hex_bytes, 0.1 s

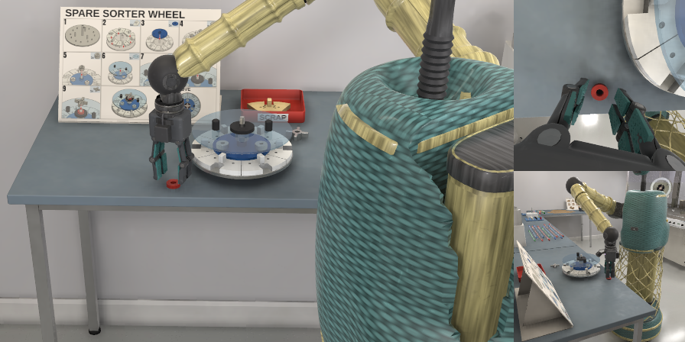R -174 917 1700, 1 100 0, 94 -1 -33, 47. Base. Camera 958, 1 47 88, 100 -2 0

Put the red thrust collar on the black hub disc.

805801804800800800946800800800
